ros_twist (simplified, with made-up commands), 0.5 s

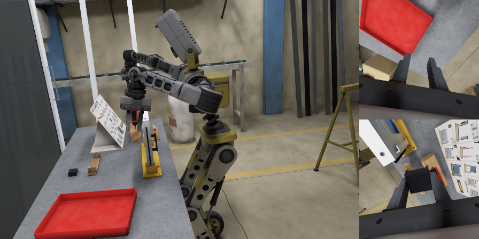R 362 -233 1076, 0 -1 -100, 97 -26 1, 40. L 364 402 1062, 21 13 -97, -96 -16 -23, 32. Base. Camera 314 1518 1436, -11 -95 -31, -99 14 -8

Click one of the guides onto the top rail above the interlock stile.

right_twist: {linear: {x: -0.086, y: 0.124, z: -0.029}, angular: {x: -0.01, y: 0.00, z: 0.47}}
right_gripper: {position: 0.030}
left_twist: {linear: {x: 0.000, y: 0.000, z: 0.000}, angular: {x: 0.00, y: 0.00, z: 0.00}}
left_gripper: {position: 0.032}
cmd_vel: {linear: {x: 0.000, y: 0.000}, angular: {z: 0.000}}
